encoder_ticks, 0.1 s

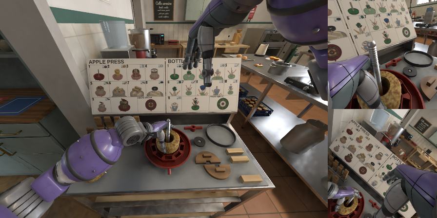R joints 120 47 -52 123 85 -115 69, 390 -155 421, 0 0 -100, 100 0 0, 96, tips 15 -12 123, 21 106 124, 4 106 125, -13 107 122. L joints 64 24 -62 111 43 -60 53, 431 -107 103, -17 -45 -88, -89 46 -7, 96, tips 2 9 122, 23 -118 118, 2 -107 123, -17 -104 120. Torso joints 492. Base. Head -12 38. Camera 137 -18 517, 77 -16 -61, -21 -98 0
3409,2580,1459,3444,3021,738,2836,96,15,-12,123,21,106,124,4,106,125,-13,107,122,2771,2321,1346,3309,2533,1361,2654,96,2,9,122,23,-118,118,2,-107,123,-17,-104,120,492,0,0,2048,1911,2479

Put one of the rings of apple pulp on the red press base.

3408,2580,1459,3444,3021,739,2837,96,15,-12,123,21,106,124,4,106,125,-13,107,122,2759,2324,1338,3299,2522,1379,2649,91,2,-13,125,23,-120,118,3,-95,124,-15,-91,122,492,0,0,2048,1912,2480
